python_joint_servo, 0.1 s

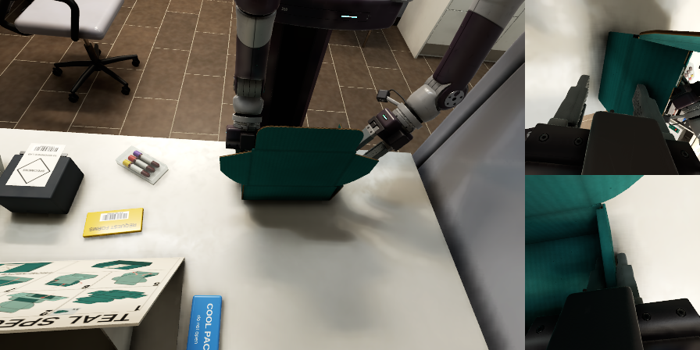R joints -3 59 27 102 3 -45 -4, 485 -175 28, 59 -1 -81, 6 -100 5, 14. L joints 7 40 43 86 89 37 -86, 456 101 99, 21 -58 -78, 4 -80 60, 60. Torso joints 752. Base. Camera 872 -184 607, -56 8 -83, 0 99 10
right.servo_j([-0.054, 1.035, 0.472, 1.779, 0.055, -0.777, -0.078])
right.gripper.move(0.014)
left.servo_j([0.121, 0.693, 0.749, 1.505, 1.551, 0.650, -1.494])
left.gripper.move(0.060)
torso.move(0.752)
base.move(0.000, 0.000, 0.000)

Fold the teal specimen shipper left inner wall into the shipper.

right.servo_j([-0.079, 1.055, 0.484, 1.766, 0.117, -0.827, -0.120])
right.gripper.move(0.007)
left.servo_j([-0.002, 0.754, 0.620, 1.516, 1.388, 0.566, -1.236])
